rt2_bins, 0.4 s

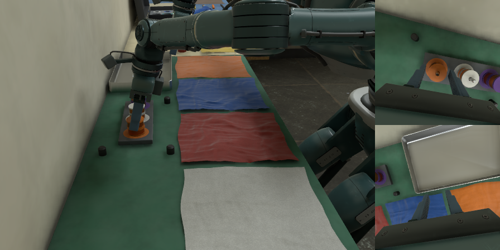R 477 -280 113, 25 0 -97, 1 -100 0, 40. L 572 100 49, 25 1 -97, 1 -100 0, 56. Base. Camera 476 939 449, -3 -89 -45, -100 4 -1

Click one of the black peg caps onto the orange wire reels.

0 128 128 128 128 128 128 162 128 128 143 128 128 128 125 128 128 128
